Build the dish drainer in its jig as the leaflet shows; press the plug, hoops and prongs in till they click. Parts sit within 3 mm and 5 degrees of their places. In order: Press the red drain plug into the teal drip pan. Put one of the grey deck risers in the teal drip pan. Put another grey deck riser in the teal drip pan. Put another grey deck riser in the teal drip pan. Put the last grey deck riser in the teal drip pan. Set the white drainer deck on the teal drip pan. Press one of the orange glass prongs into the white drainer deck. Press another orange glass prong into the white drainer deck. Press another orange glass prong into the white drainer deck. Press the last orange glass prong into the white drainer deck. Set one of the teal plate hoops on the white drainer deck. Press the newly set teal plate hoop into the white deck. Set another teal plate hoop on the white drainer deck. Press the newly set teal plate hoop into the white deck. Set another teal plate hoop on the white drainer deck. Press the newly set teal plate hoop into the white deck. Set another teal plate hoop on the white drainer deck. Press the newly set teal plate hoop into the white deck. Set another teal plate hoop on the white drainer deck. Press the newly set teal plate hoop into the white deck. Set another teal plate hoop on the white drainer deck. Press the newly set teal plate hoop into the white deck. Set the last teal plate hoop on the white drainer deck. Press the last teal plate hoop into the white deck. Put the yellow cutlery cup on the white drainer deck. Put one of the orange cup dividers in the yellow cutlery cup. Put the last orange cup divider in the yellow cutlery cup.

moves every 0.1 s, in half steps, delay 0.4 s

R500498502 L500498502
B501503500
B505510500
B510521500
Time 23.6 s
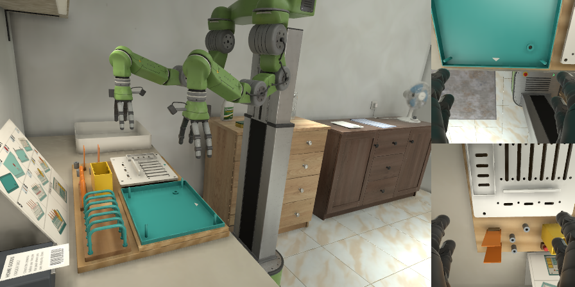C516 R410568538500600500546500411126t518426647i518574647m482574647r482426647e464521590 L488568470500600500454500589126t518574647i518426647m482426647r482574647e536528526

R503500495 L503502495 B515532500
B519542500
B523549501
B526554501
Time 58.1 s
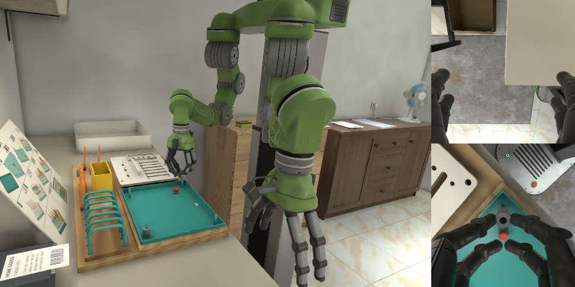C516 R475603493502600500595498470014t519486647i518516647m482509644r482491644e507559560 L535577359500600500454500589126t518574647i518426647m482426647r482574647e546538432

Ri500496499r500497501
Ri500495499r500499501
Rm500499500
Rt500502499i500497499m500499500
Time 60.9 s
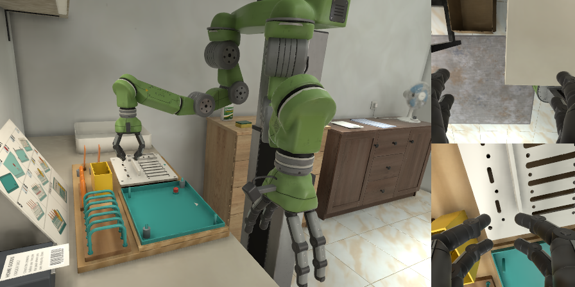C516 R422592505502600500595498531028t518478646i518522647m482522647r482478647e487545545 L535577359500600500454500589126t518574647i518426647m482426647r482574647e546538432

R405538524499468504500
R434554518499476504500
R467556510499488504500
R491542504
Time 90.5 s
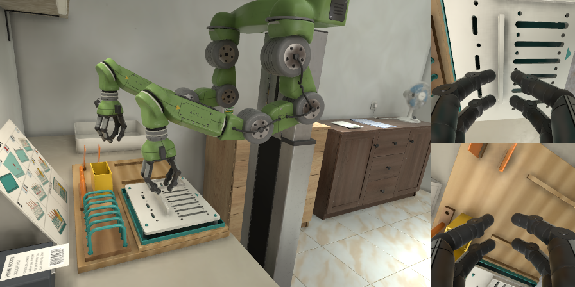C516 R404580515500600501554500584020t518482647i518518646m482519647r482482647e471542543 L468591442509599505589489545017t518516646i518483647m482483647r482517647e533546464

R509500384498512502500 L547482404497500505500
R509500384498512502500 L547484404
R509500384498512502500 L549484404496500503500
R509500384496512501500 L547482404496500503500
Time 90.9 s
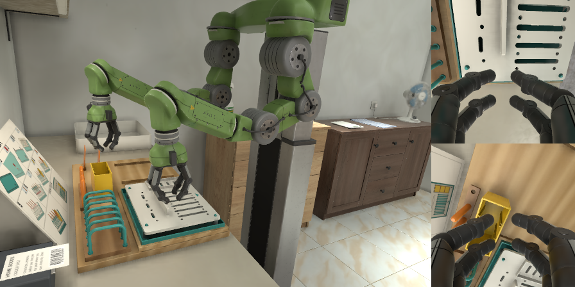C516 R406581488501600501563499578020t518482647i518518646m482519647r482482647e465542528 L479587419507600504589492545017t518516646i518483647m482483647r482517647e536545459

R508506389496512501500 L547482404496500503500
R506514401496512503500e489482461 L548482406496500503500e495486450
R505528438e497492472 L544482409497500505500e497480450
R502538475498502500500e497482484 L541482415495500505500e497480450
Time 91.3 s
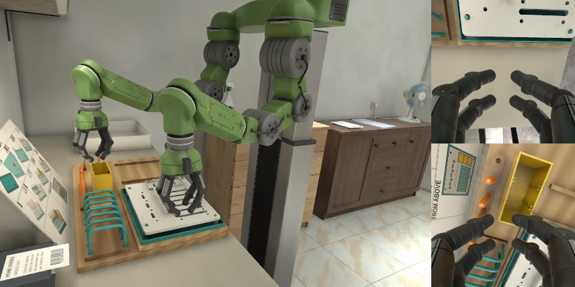C516 R408581466500600501569499573020t518482647i518518646m482519647r482482647e462539516 L487585401504600503589495545017t518516646i518483647m482483647r482517647e536545453

R499526496e498486498 L533484435e499482460
Re498496500 L525488457
L512496479
hold
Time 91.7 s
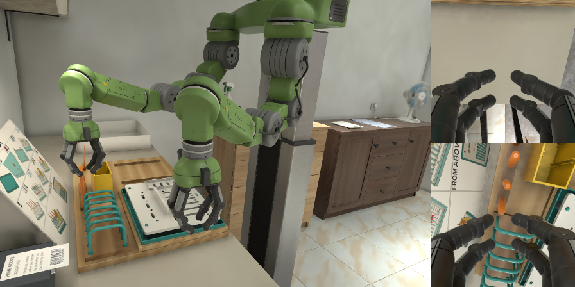C516 R409586445500600501574499567020t518482647i518518646m482519647r482482647e459534503 L498581379501600502589498545017t518516646i518483647m482483647r482517647e535540440

hold
hold
hold
hold
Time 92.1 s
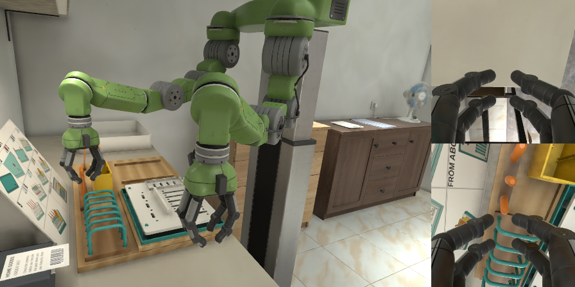C516 R409588445500600500574500567020t518482647i518518646m482519647r482482647e459533504 L502580370500600501589500545017t518516646i518483647m482483647r482517647e535539436

R501498506 L501496504
R499498508 L499496506
hold
hold
hold
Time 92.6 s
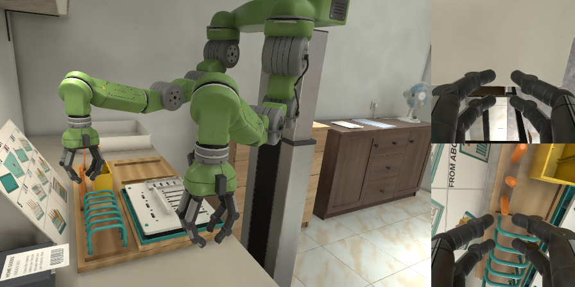C516 R409588445500600500574500568020t518482647i518518646m482519647r482482647e459533504 L502579370500600500589500545017t518516646i518483647m482483647r482517647e535539436

R503512506
R503526508
R501530508
R501524506t500503500i500498500m500497500r500503500
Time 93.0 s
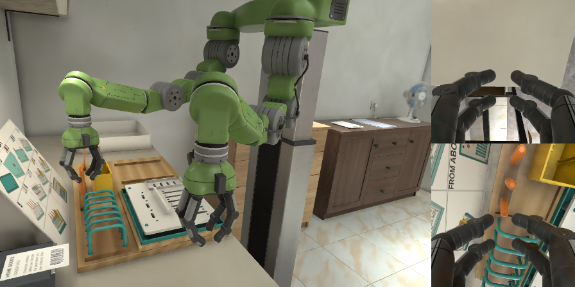C516 R409588446500600500574500568020t518482647i518518646m482519647r482482647e459534504 L502579371500600500589500545017t518516646i518483647m482483647r482517647e535539437

R501516504t500505500i500496500m500495500r500505500
R501510504t500505500m500494500r500505500
Rt500505500i500496500m500494500r500505500
Rt500505500i500496500m500494500r500505500
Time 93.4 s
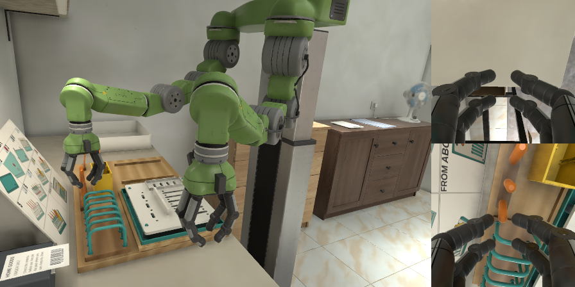C516 R409594446500600500574500568019t518482647i518518646m482518647r482482647e460536505 L502579370500600500589500545017t518516646i518483647m482483647r482517647e535539437

Rt500505500i500496500m500494500r500505500
R503494504t500500499i500501500m500494500r500505500
R503474504m500495500r500505500
R507450503500502500500t500503499i500497499m500498499r500502499
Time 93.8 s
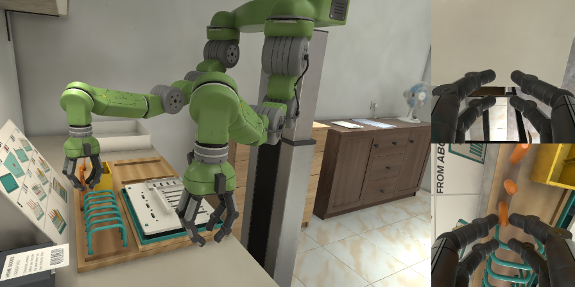C516 R409595447500600500574500568010t518488647i518514646m482512647r482487647e460537505 L502579370500600500589500545017t518516646i518483647m482483647r482517647e535539437

R519426503500508500500t500513496i500483494m500486493r500513493
R537416503500512500500t500521491i500471486m500475484r500525485
R566428504500520500500t500525486i500464479m500468478r500532479
R588452504502528500500
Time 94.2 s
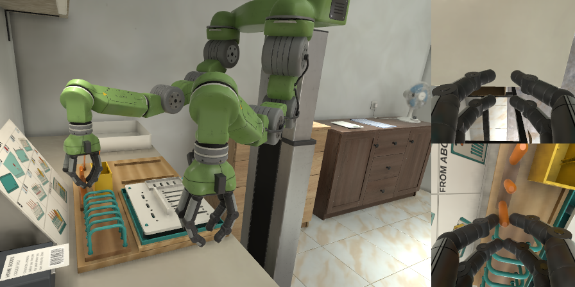C516 R409592447500600500574500567010t518488646i518515647m482507647r482492647e460536505 L502579370500600500589500545017t518516646i518483647m482483647r482517647e535539437

R602480504502532498500
R606494503502534498500
R606504503502536498500
R606506503502536498500
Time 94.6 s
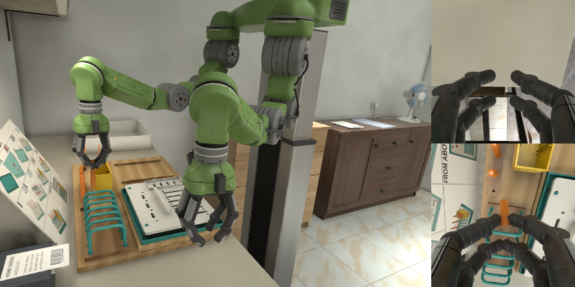C516 R421577447499600499583501556005t518492646i518513646m482504645r482495645e467535506 L502579370500600500589500545017t518516646i518483647m482483647r482517647e535539437

R600514504502532498500
R586524505502528498500
R554534504502518498500
R523538502
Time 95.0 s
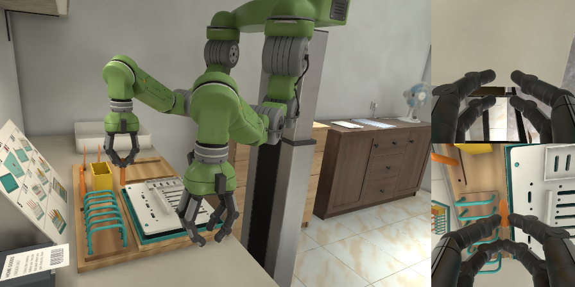C516 R443576447499600499594501534005t518492646i518513646m482504645r482495645e479541510 L502579370500600500589500545017t518516646i518483647m482483647r482517647e535539437

R504526501t500522488i500468482m500472482r500527483
Rt500515492i500477489m500480489r500519490e506468513
R501498504t500511495i500483493m500486493r500513494
hold
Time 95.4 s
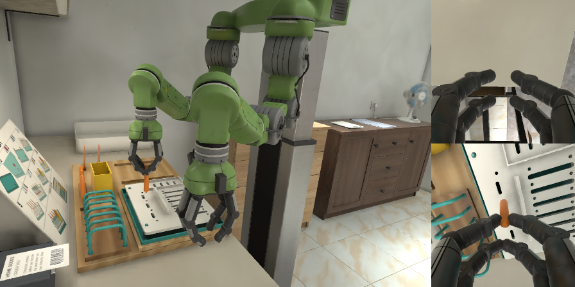C516 R455583447500600500598500521005t518492646i518513646m482504645r482495645e485547513 L502579371500600500589500545017t518516646i518483647m482483647r482517647e535539437

R503500504r500514493
R498506502496500499500
R496514503491500498500
R499520504
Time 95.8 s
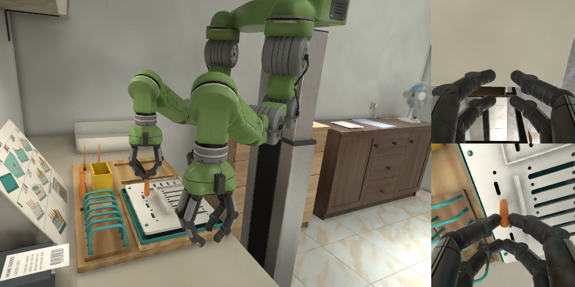C516 R455584447500600500598500521006t518491647i518513647m482505646r482494646e485548513 L502579370500600500589500545017t518516646i518483647m482483647r482517647e535539437

R501520504e501512506
R501512504e500504502
Re500500500
hold
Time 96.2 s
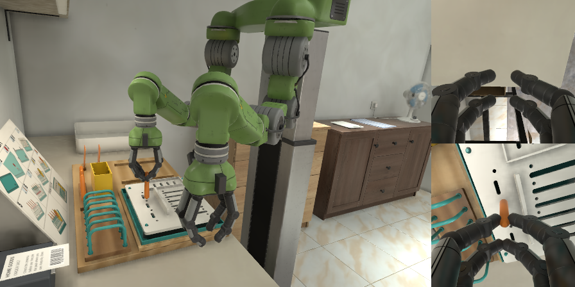C516 R454587447501600497598499521006t518491647i518513647m482505646r482494646e485552514 L502579370500600500589500545017t518516646i518483647m482483647r482517647e535539437

Rt500515493i500479491m500482491r500517491
Rt500512494i500482492m500486492r500514493
hold
R500504502
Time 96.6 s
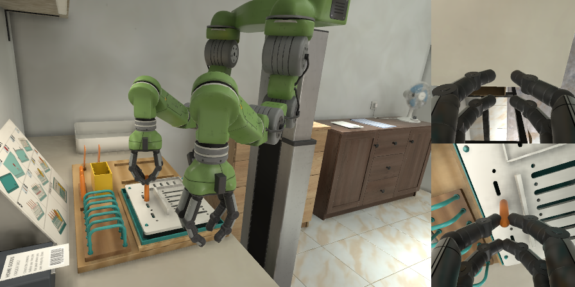C516 R454588447501600497598500521006t518491647i518513647m482505646r482494646e485552515 L502579370500600500589500545017t518516646i518483647m482483647r482517647e535539437

R502510502m500485493
R503518504t500514494i500481492m500484492r500516492
R501524504t500516493i500478490m500480490r500519490
R501526504500500498500t500518491i500474488m500477487r500522487
Rt500520490i500471485m500474484r500525485
R501514506t500522488i500468483m500472481r500528482
R501500506t500524487i500465481m500469479r500531480
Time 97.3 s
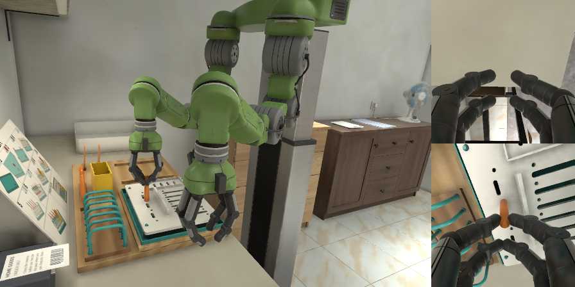C516 R454589447501600496598500521005t518491646i518513646m482505646r482494646e485553515 L502579371500600500589500545017t518516646i518483647m482483647r482517647e535539437

R503494506
R503494504i500465480
Rr500530480
Rt500518490i500472486m500476486r500523486
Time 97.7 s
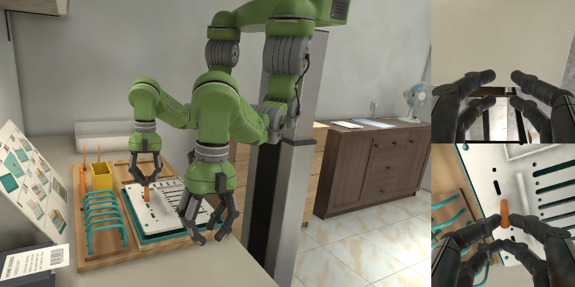C516 R454589447501600496598500521005t518492646i518513646m482504645r482495645e485553514 L502579371500600500589500545017t518516646i518483647m482483647r482517647e535539437

Rt500512494i500481492m500485492r500514493
Rt500506498i500490497m500492497r500508497
R500500502t500501500i500499500m500499500r500501500
Rt500500499i500501500m500501500r500500499e503492504
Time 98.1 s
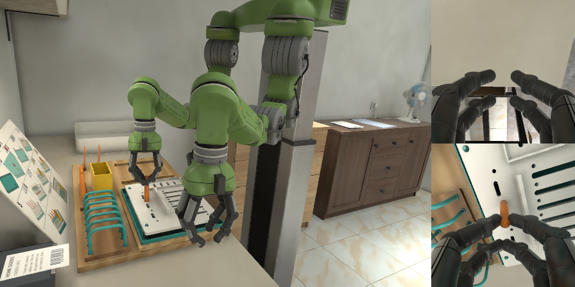C516 R454589447502600496598499521005t518492646i518513646m482504645r482495645e485553515 L502579370500600500589500545017t518516646i518483647m482483647r482517647e535539437

R501500504t500499499m500501499r500499499
Rt500499499i500501499m500501499r500499499
Rt500498500i500502500m500502500r500498500
Rt500492500i500508499m500510500r500491500
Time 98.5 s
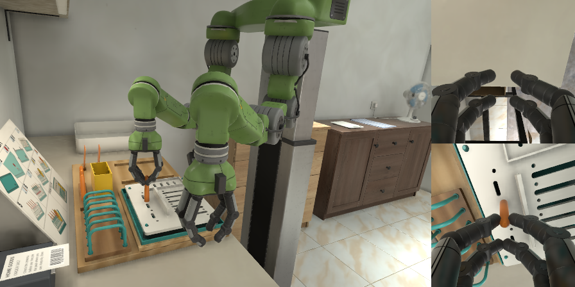C516 R454589447502600496598499521008t518490647i518515647m482506646r482493646e485553515 L502579370500600500589500545017t518516646i518483647m482483647r482517647e535539437

Ri500507500m500510501r500491501
R501486504t500495500i500504500m500509501r500492501
R500462502i500499500
R481450506i500497500
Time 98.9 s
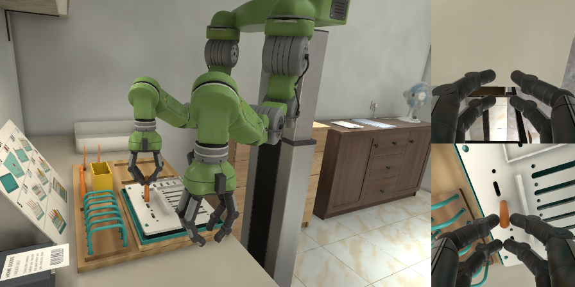C516 R454589447502600496598499521015t518487646i518518647m482509646r482490645e485552515 L502579370500600500589500545017t518516646i518483647m482483647r482517647e535539437

R447454510i500497500
R417472515502500502500
R401490516
R395500517502500502500
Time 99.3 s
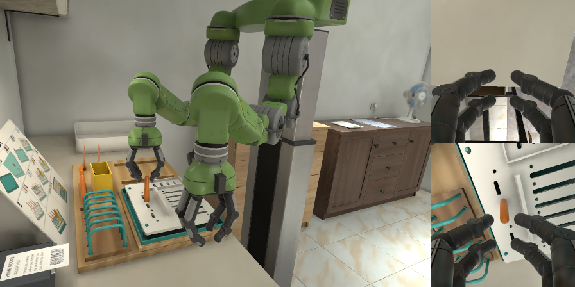C516 R453583447502600496598499521023t518482646i518521646m482518647r482482646e484548514 L502579370500600500589500545017t518516646i518483647m482483647r482517647e535539437

R395502517
R396502519503500504500
R398504519
R401508516
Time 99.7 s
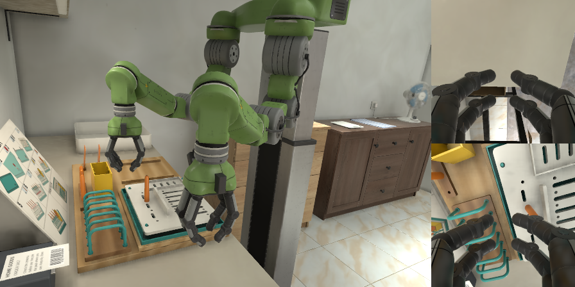C516 R434580450502600498598499521021t518481646i518519646m482518647r482482646e474543512 L502579370500600500589500545017t518516646i518483647m482483647r482517647e535539437

R407516515
R429526513500500502500
R463536509
R491532504
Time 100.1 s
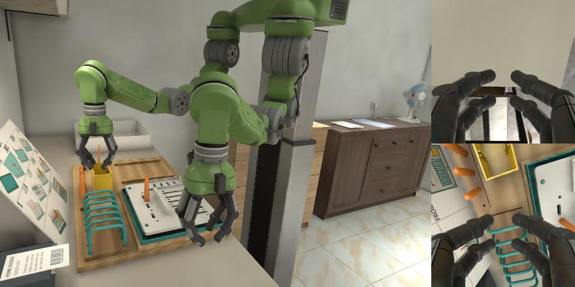C516 R412581453501600500598499522021t518481646i518519646m482518647r482482646e462537509 L502579370500600500589500545017t518516646i518483647m482483647r482517647e535539437

R502516502
Re507484503
Re505480503
hold
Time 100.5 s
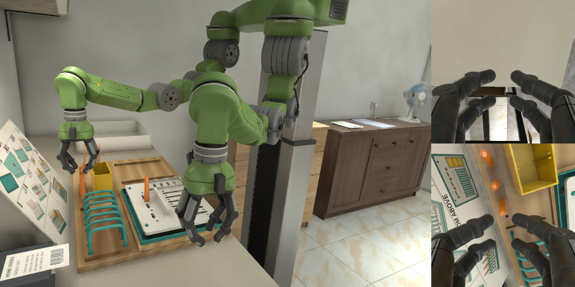C516 R402587455501600501598499522021t518481646i518519646m482518647r482482646e456535508 L502579370500600500589500545017t518516646i518483647m482483647r482517647e535539437

hold
hold
R502512502
R502526502
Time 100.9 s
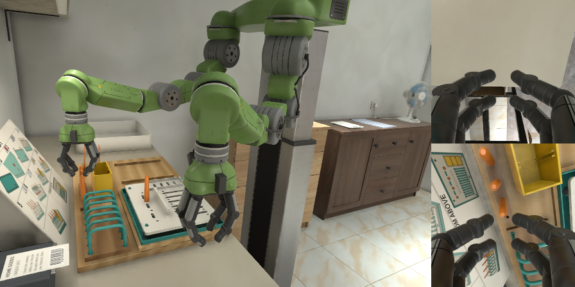C516 R402588454500600500598500522021t518481646i518519646m482518647r482482646e457535509 L502579370500600500589500545017t518516646i518483647m482483647r482517647e535539437

R501530504
R501526504t500502500i500498500m500497500r500502500
R501518504t500505500i500496500m500495500r500504500
R500510502i500496500m500495500r500504500
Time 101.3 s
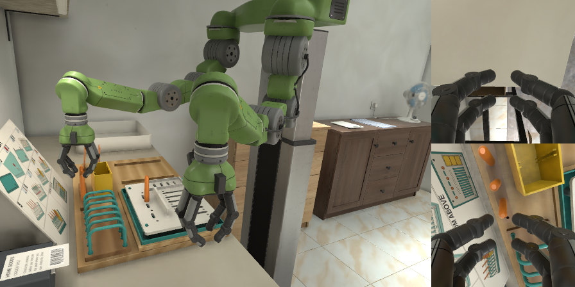C516 R403591454500600500598500521021t518481646i518519646m482518647r482482646e457535509 L502579370500600500589500545017t518516646i518483647m482483647r482517647e535539437

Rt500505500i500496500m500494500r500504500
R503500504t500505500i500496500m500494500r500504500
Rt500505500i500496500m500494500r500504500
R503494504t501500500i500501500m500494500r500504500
